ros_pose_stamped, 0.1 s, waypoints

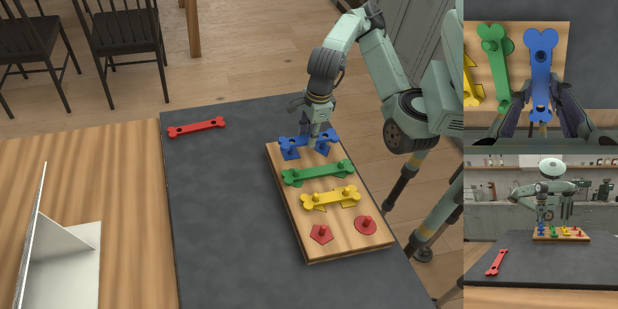R 501 59 98, 0 0 -100, 41 -91 0, 30. Base. Camera 555 789 822, 15 -64 -75, -98 -22 -1
pose: {position: {x: 0.5006, y: 0.0588, z: 0.0985}, orientation: {x: 0.977, y: 0.212, z: 0.000, w: 0.002}}
gripper: {position: 0.0304}
base: {forward: 0.0000, left: 0.0000, turn_left: 0.000}

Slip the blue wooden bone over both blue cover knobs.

pose: {position: {x: 0.5007, y: 0.0587, z: 0.0949}, orientation: {x: 0.976, y: 0.218, z: 0.001, w: -0.002}}
gripper: {position: 0.0207}
base: {forward: 0.0002, left: 0.0003, turn_left: 0.000}
